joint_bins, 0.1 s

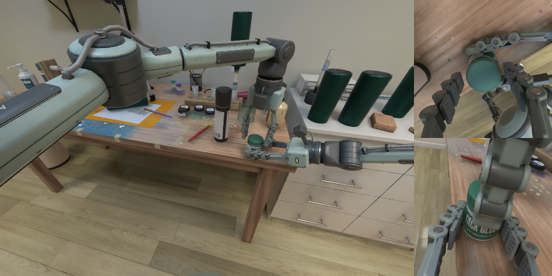R joints -67 112 34 112 43 20 -144, 569 -182 712, 54 77 -34, 82 -58 0, 48. L joints 99 -12 -95 54 100 -90 -152, 569 -181 762, 1 1 -100, -61 -79 -1, 61. Torso joints 194. Camera 155 -4 1069, 80 -4 -60, -5 -100 0

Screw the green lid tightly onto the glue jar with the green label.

128 128 128 128 128 128 128 82 131 128 124 128 133 130 149 133 128
